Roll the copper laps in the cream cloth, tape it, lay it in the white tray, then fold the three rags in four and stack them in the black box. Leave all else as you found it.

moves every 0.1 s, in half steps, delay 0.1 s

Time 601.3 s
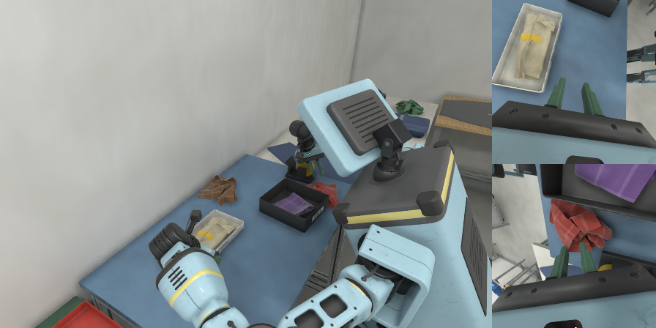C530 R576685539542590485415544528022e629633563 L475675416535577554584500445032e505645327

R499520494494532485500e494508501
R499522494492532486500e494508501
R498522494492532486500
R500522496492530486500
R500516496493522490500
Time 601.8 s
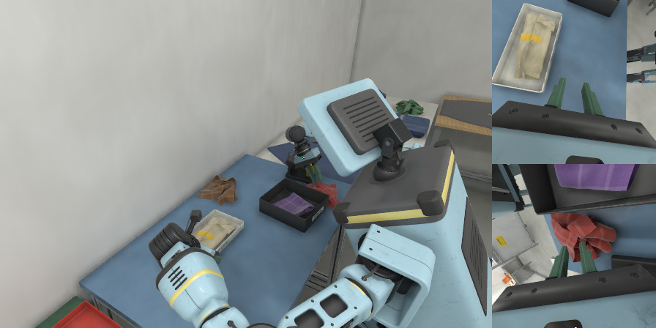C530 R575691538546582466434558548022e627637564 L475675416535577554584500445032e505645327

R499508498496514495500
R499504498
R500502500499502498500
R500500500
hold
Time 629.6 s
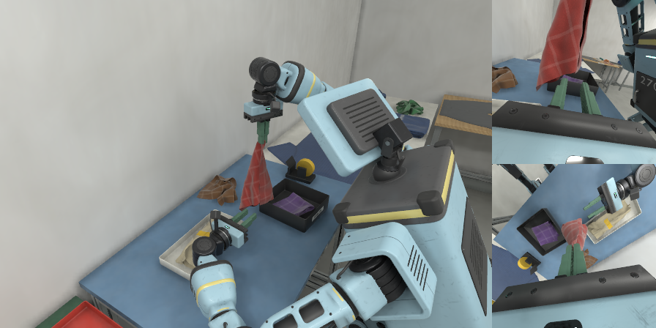C530 R513616478500600500415500447002e577597501 L503675465563497578578500437026e500682351

R500496500 L507498501504490498500e510514487
R500494500e503494488 L511498500504484498500e520524476
R499492498e505490487 L513498501506476498500e529530470
R501490497e504490485 L515496500507472497500e533532466
R500490500e504492483 L516498502509472496500e534532468
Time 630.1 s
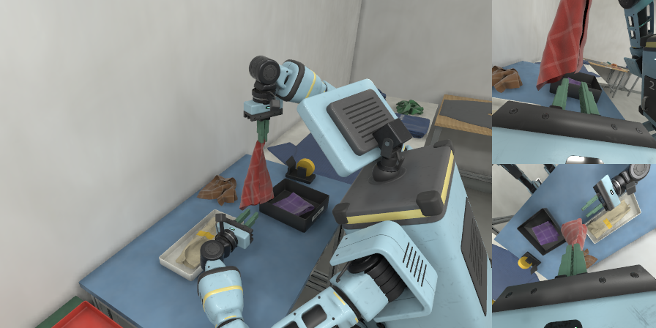C530 R513614478500600500415500447002e578596498 L505674465553493585585500447022e504687347

R501490502e504492483 L514498503509470496500e536532472
R501490502e503492486 L514496503507472495500e534530477
Re500496489 L513498505505478496500e527524486
L511496510506484498500e516518497
R500500500 L508496514
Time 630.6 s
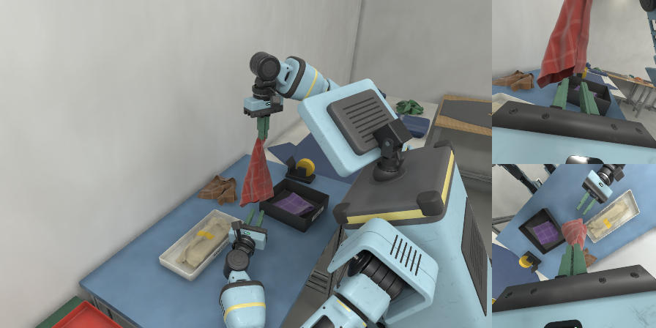C530 R513612478500600500415500447002e579594495 L509673466529486595595500470022e512694340

L508496518
L506498519
L506498519
L505498517
L505496517
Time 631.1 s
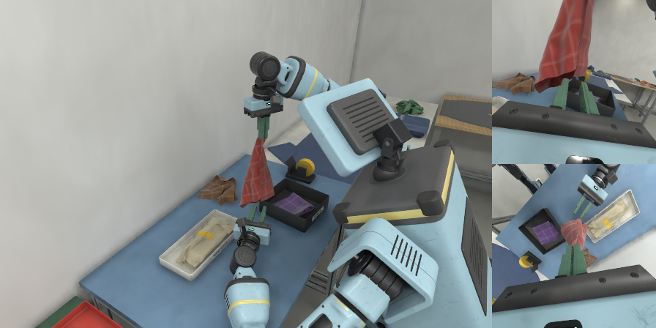C530 R513612478500600500415500448002e579594495 L511672470526484595596500474022e511696344

L505496517
L504496515500498500500
L504498514
L504496514
L502498510
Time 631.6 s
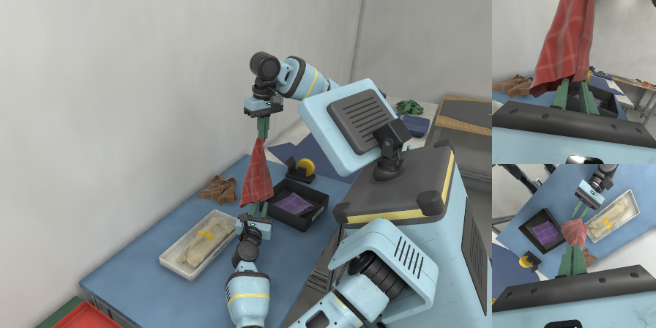C530 R513612478500600500415500447002e579594495 L512671475525484595597500474022e509695348

L501500506
hold
hold
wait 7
L503496501500500500496
L505494502
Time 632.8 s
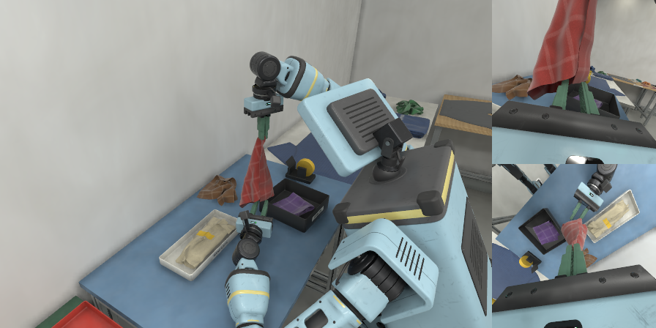C530 R513612478500600500415500448002e579594495 L512671476525484595597500474022e508695349

L503492503500500500496
L502492504
L499492503500500500497
L497494503
R494502502 L497496503500500500497
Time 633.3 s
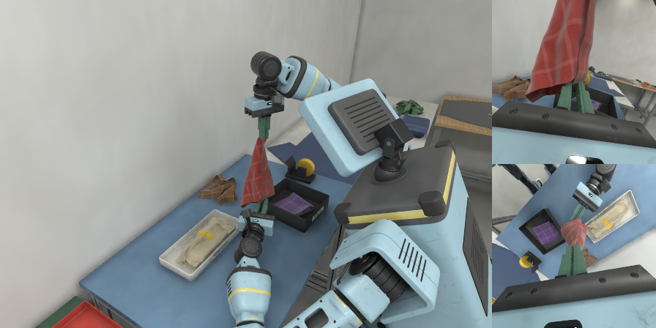C530 R514612477500600500415500447002e579594495 L514669477525484595597500474010e507694349

L496494502
L494496502500500500497
hold
hold
hold
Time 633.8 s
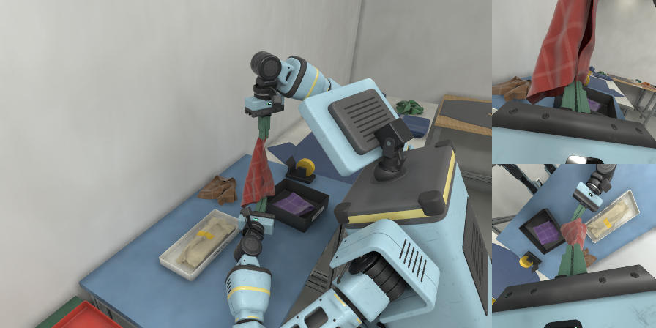C530 R513612478500600500415500447002e579594495 L514668477525485595597500474002e507693349

hold
L496500502500500500506
hold
hold
L496500500
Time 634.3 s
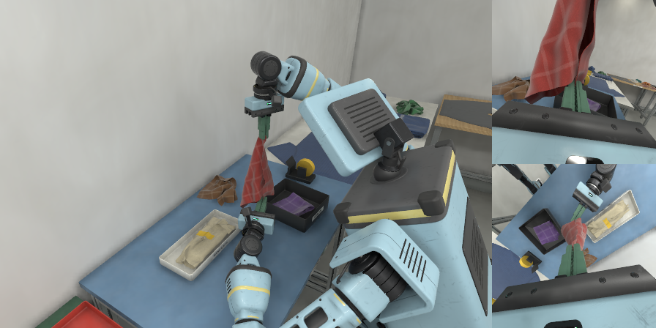C530 R513612478500600500415500448002e579594495 L514669477525485596597500474002e506692349

hold
hold
hold
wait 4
R496502500499502498500 L491500495496502502492
R496504500499506498500 L486498487493502503500
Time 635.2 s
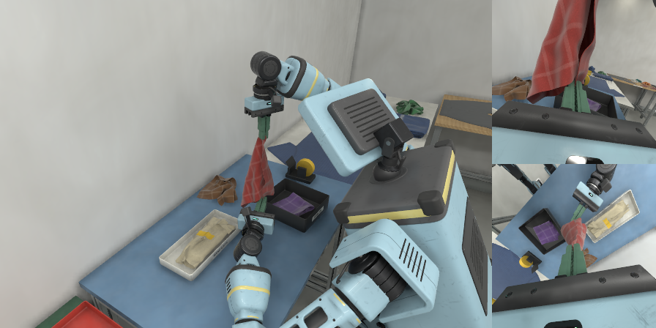C530 R513612478500600500415500448002e579594495 L514668477526485595597500474002e506692349

R496508500499512498500 L478496475485504504500
R498508501500516500500 L476496465479506507500e479432461
R497508499497520499500 L469494459475506508500
R497508499497520499500 L466494456475506508500
R497510499497520499500 L466492456473506509500
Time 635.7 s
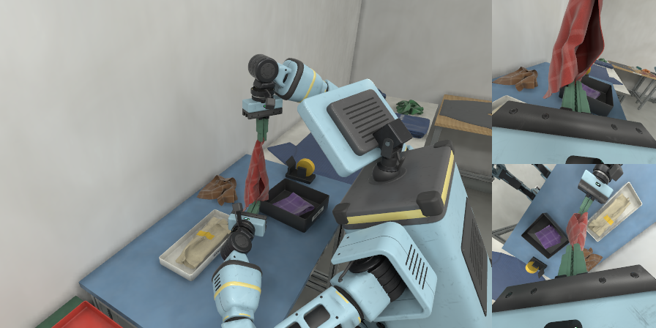C530 R512614478501600498408500460002e578595495 L507667468530503595595500470002e502679341

R498510501495522498500 L468490457473506509500
R496512502492522497500 L467486460472506510500
R496512500492522497500e503502512 L467484460472506512500
R496512500491524499500e505496517 L467482460472506512500
R497512499491524499500 L469482459470506511500
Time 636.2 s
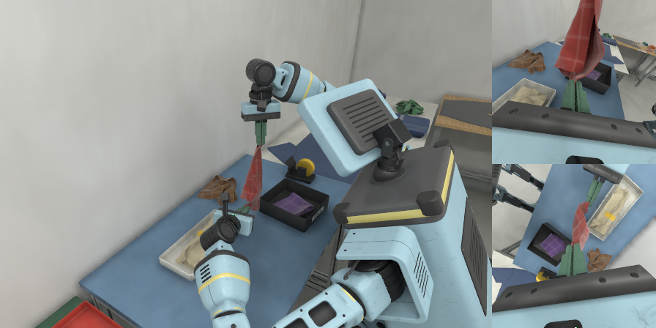C530 R511617478502600493402500480002e578596498 L498664457533530589594501465002e501665335

R498514501488524498500 L470478461470508511500
R496514502487524499500 L469476463471508513500e488464514
R496516500485524500500e505512541 L469474463470508515500e486462519
R496516500485526500500e504518544 L469472463470508515500e484464524
R496520502483526501500e508520549 L472472466470506515500
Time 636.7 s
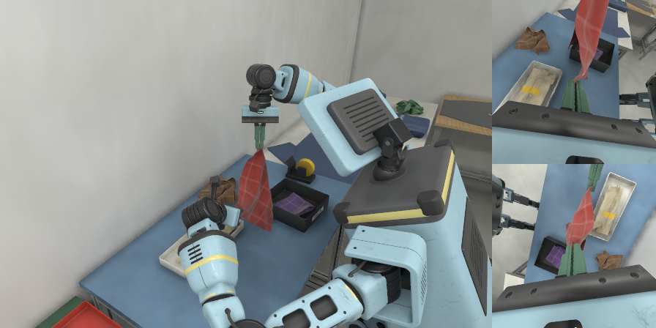C530 R510621478499598481400500503002e580597506 L489657445534558574591500458002e498655338

R496518502479526502500e513520555 L476468469470506515500
R496522502477526503500e517522560 L477466473470508515500
R496524502478526505500e518526562 L479466476469508518500
R496526500477526508500e520532566 L480468478469508518500
R497524499477526508500e522534562 L481468482470508517500
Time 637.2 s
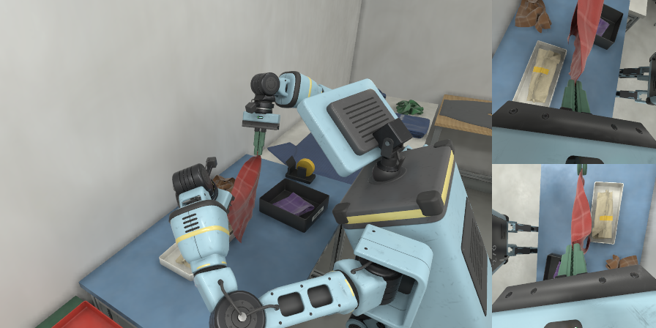C530 R509628478489593464404499528002e583603521 L483648437528581552588500453002e494645347

R498524501477524508500e527530558 L486468487472508516500
R496528502476524510500e531528556 L489470490472506516500
R496526502477522512500 L491470493475506517500e500452535
R498524501479520511500 L493472494477506517500e505444531
R498518501483516507500 L496478495483504512500e506456519
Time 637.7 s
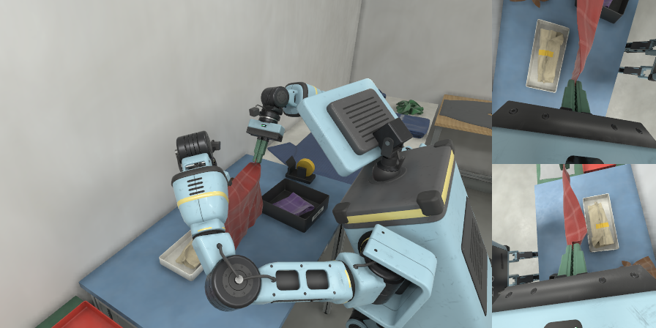C530 R508635478471581449413499549002e590611537 L479639434517595528585501447002e492633358

R498512501489510505500 L496486495490502507500e504474514
L497494497494502502500e502488506
R499502498500502500500 Le501496502
hold
L500500500
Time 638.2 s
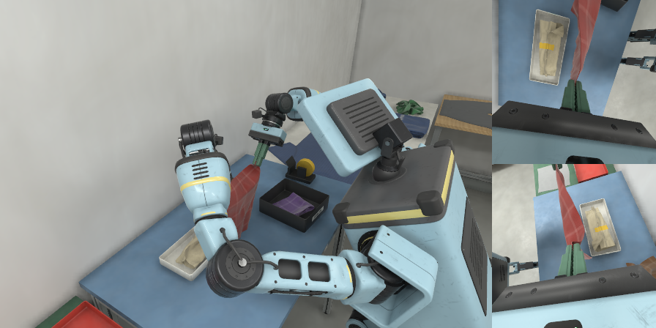C530 R508637478465577446416500555002e594614542 L479637433513597520584500445002e493626361

hold
hold
hold
hold
hold
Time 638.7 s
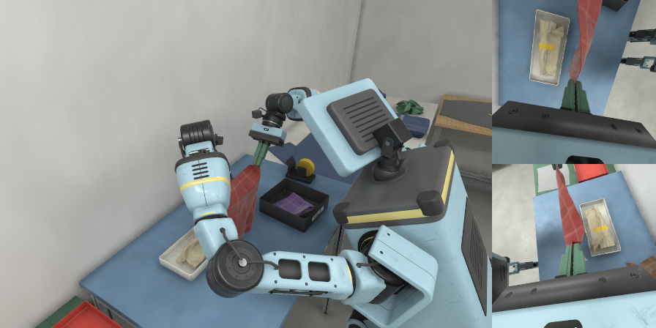C530 R508637478465577446416500555002e594614542 L479637433513597520584500445002e493626361

hold
hold
hold
hold
hold
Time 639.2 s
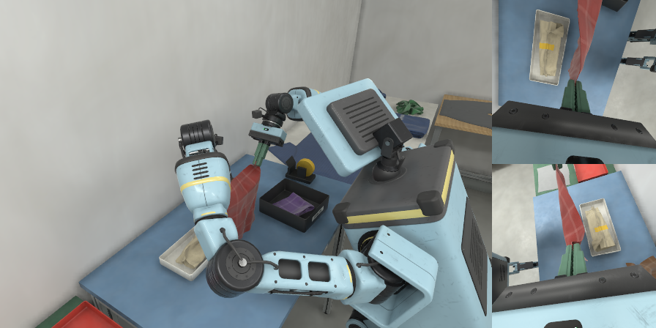C530 R508637478465577446416500555002e594614542 L479637433513597520584500445002e493626361

hold
hold
hold
hold
hold
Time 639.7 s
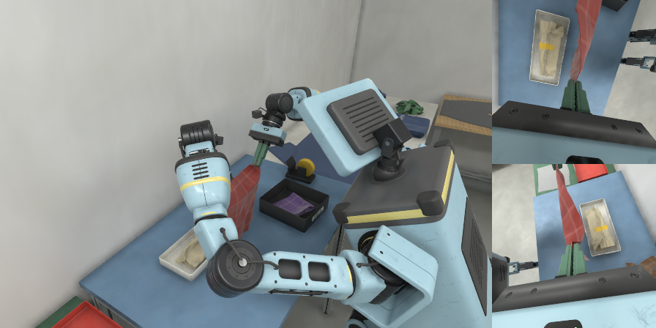C530 R508637478465577446416500555002e594614542 L479637433513597520584500445002e493626361

hold
hold
hold
hold
hold
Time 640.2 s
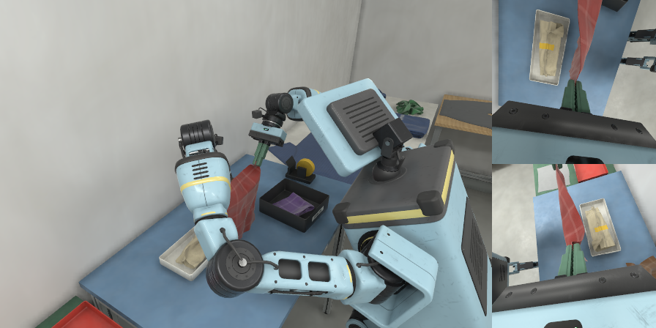C530 R508637478465577446416500555002e594614542 L479637433513597520584500445002e493626361

hold
hold
R496506502 L496506502
R493514505498500501500 L493514503498500501500e502500495
R488524507496500502500 L487526506e503496492
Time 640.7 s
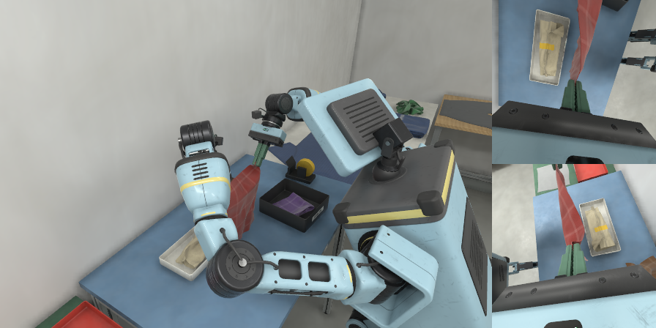C530 R507638478465577446416500555002e594614542 L478638434513597520584500445002e493626361

R483532507 L483534507497500503500e503494492
R483540507497502503500 L485540506e503494492
R489542505 L488544503
R498542501500500504500 L496544500498500501500
R505540496502500506500 L505542496
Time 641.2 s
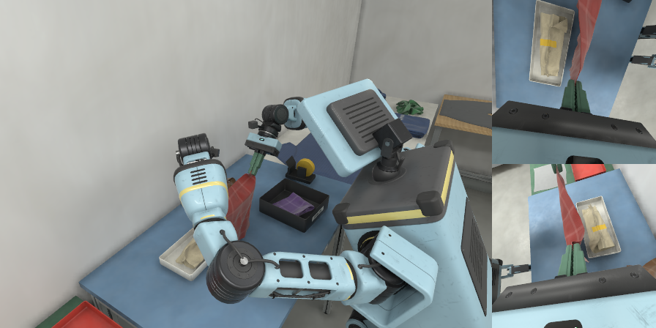C530 R504648480463574444417499555002e593621544 L475648435512598518584500445002e493626359

R513542490505500507500 L513540490
R520538487507500510500e518496512 L520538485
R525534483507500510500 L523536483
R527532482505500507500 L525534483
R527534482504500505500 L528534484
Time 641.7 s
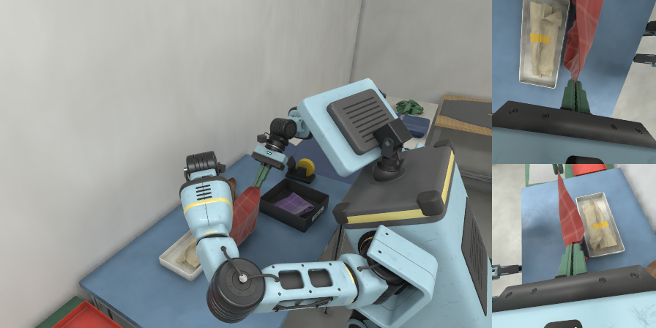C530 R509658476457574448417490555002e597622548 L479659432511598517584500445002e494631353

R527534482504500505500 L529534481
R527532482504500505500 L529532481
R528530479502500506500 L527532482
R528532479503500503500 L527532482
R529532481503500503500e508488499 L529530481e509508470
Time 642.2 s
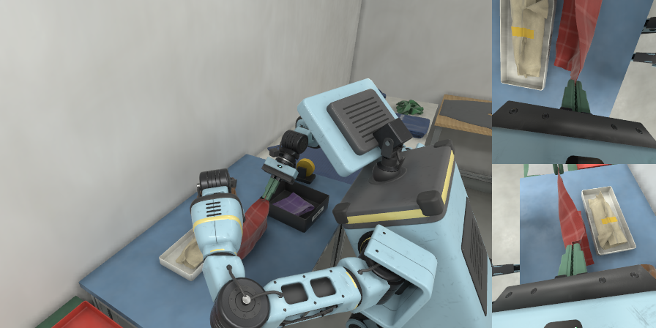C530 R516667471454573450417485554002e600622550 L487668427511598517584500446002e495636345

R529532481503500503500e507484497 L530530478499500498500e509506470
R531530480 L530528478
R532528478503500501500 L531530480499500498500
R532530478504500500500 L531530480498500496500
R530530478 L532530478
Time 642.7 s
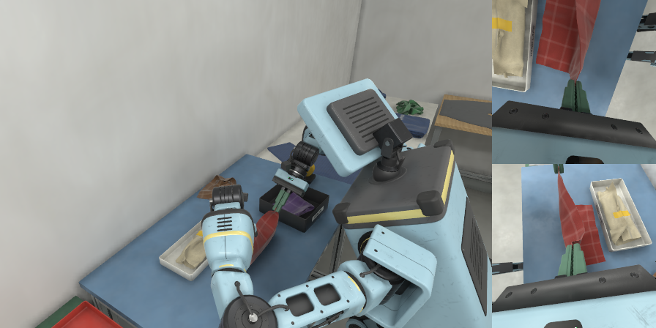C530 R525676466452574452418481554002e601619549 L495676422512598517584499446002e499639338

R530528478503500501500 L532530478
R532526478502500499500e494490492 L533528479498502496500
R534526479504500498500 L533526479496502495500
R534524479502500495500 L534522477495500493500
R537520475499500494500 L535518476494500492500
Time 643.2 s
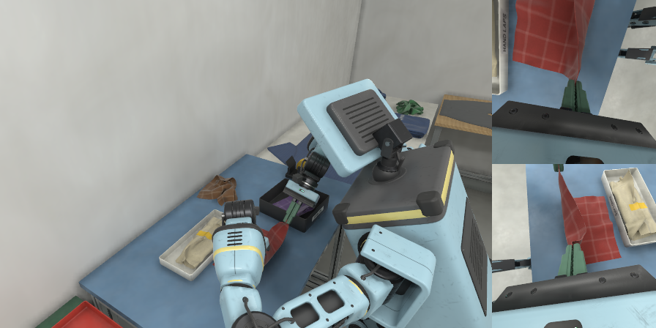C530 R533683460452575455418480553002e600617548 L504684416515598515583495445002e502643332

R536518473499500492500 L537516475493500490500
R535514476498500490500 L535512476493500490500
R531506480497500488500 L530506478493500490500
R525498483494500487500e498490494 L525498483493500488500
R520492487492500486500e503490497 L520492487493500488500
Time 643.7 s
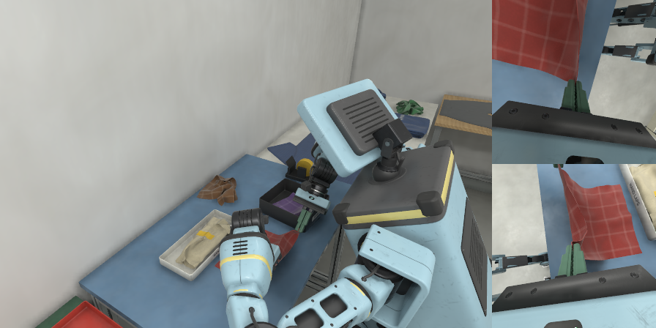C530 R543686454459578453417489554002e597618546 L514687409524597509583485446002e504645328

R517490488490500487500e504494500 L517490488493500490500
R510492493493500490500 L510490493495500493500
R507494495496500495500 L507494495496500495500
R503496497497500497500
hold
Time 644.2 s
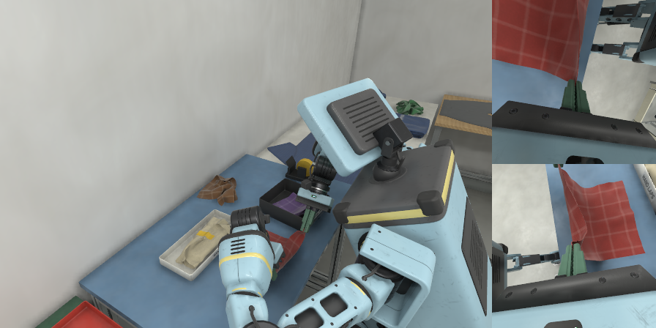C530 R546684452466579448416500555002e598617546 L517685407531595505581476447002e504644328

hold
hold
hold
R495498504499504498500 L495496504
R489496509497508493500 L489492509499500498500
R479490516496512486500 L479488516497500497500
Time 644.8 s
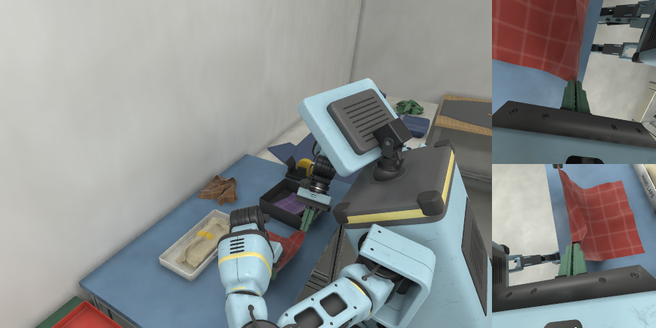C530 R545684452466579448417502556002e598617546 L516684408531595505581476447002e504644328

R473486523495516483500 L469484520496500495500
R469486524494520481500 L466484523498500494500
R470488522494522481500 L467488525498500494500
R472494521494524481500 L470492522496500495500
R474498520494524481500 L474496520
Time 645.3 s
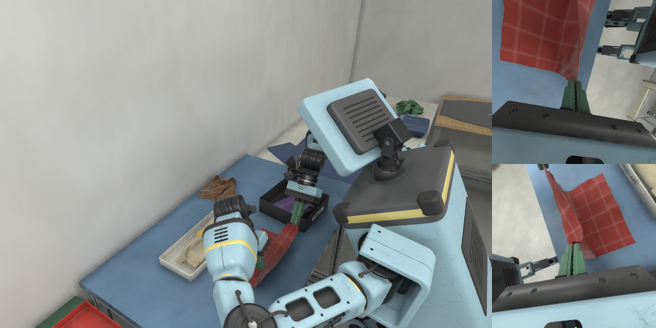C530 R538680458471581450430518569002e598619547 L508681414536593502580470448002e499643336

R476500519494524481500e492498492 L474500520499500498500
R476502519494524481500e494492492 L474500520498500496500
R476502519496524480500e491500493 L475502517497500497500
R476504519496524480500e488502492 L476504519497500497500
R477506518496524480500 L476506519498500496500
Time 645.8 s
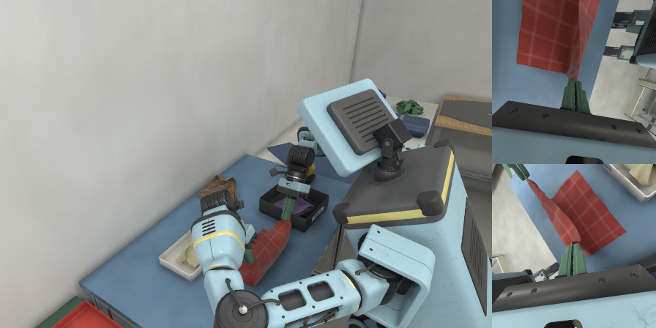C530 R531681463475584452452532582002e596619546 L501681419538592499579467449002e496643343

R477510518497526482500 L476510519498500496500
R477514517497526482500 L477512518497500497500e490498528
R475514517498526481500 L477514518496500495500e491496525
R477516518498524479500 L476514519498500494500
R477516518498524481500 L476516519498500496500
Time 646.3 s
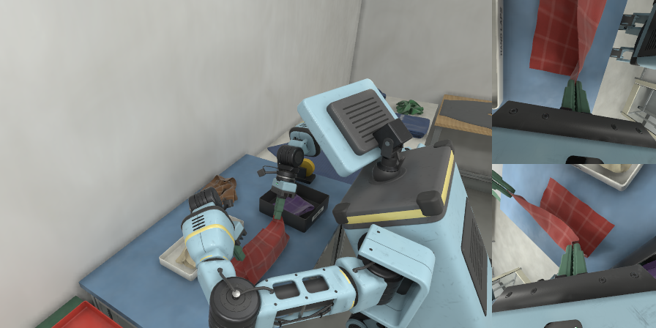C530 R525684468479587455480541589002e593619544 L494684424543590497578462450002e493643351

R479518516500524480500 L477518518497500497500
R480522515500524480500 L479522518497500497500
R480526515502524480500 L479526518498500496500
R480530515505524481500e474496476 L482530519498500496500
R482532514507522480500 L483530516498500494500
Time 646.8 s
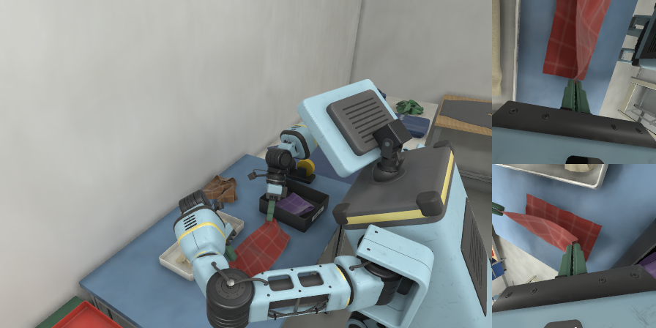C530 R519690472486591460509541591002e587621540 L488690429546589495576458451002e490645358

R483528512505520482500 L485528515497500497500
R489524509504516485500 L488522512497500499500
R492512506503510492500 L492512508499500498500
R497506503 L497506503
hold
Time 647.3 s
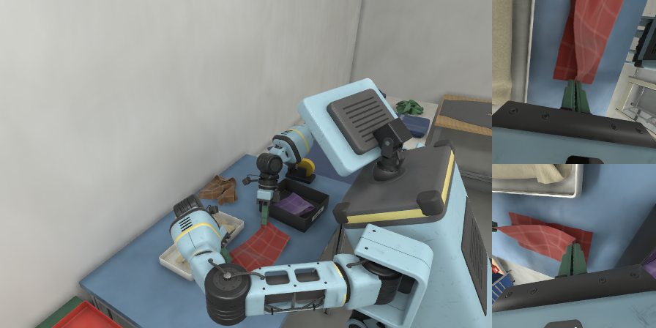C530 R515696475493594466527535590002e582622535 L485696432549587493575455451002e489648364

R502500499499500498500
hold
hold
R498504501502502499500 L500504500
R496510502503504497500 L498508501
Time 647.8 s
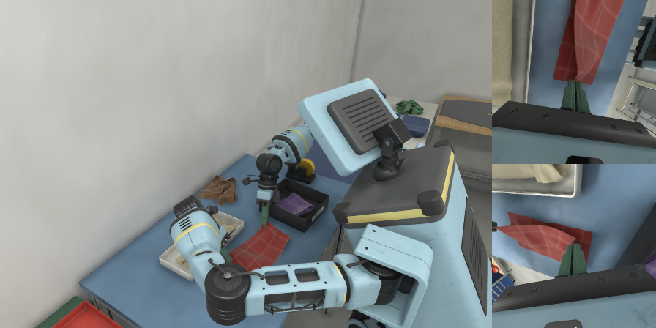C530 R516696475493594465527535590002e582622535 L485696432549587493575455451002e489648365

R493516505503506497500 L494516502
R492522506504508494500 L492524506499500498500
R490524507506508493500 L492526506
R492524506506508493500 L492524506
R493518505505506496500 L493518505
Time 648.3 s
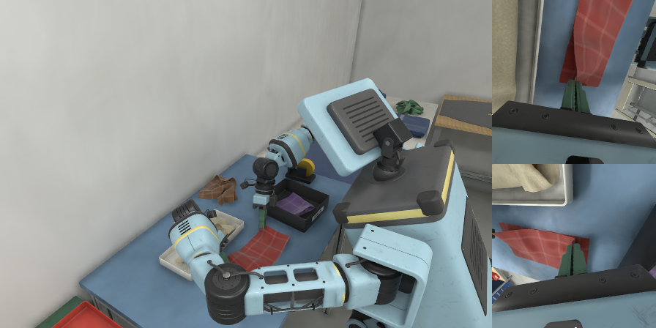C530 R513701476496595470534530589002e579624532 L483701433549587493574454451002e489650367

R496512502501504497500 L497512503
R498506501 L498506501499500498500
hold
hold
hold
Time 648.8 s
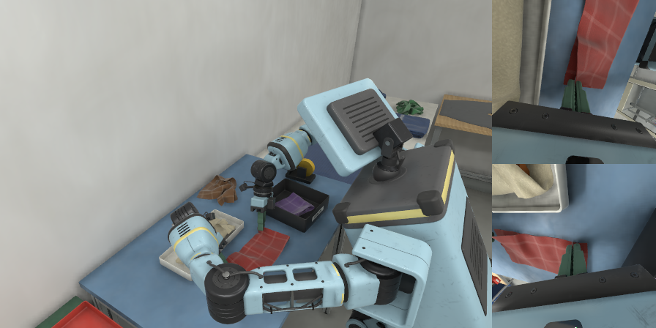C530 R513703477497596471537528588002e577625531 L483704434550586493574453452002e489652368

hold
Re499520509
Re502544521
Re503552523
R499500503e502550519
Re502552514 Le500494500
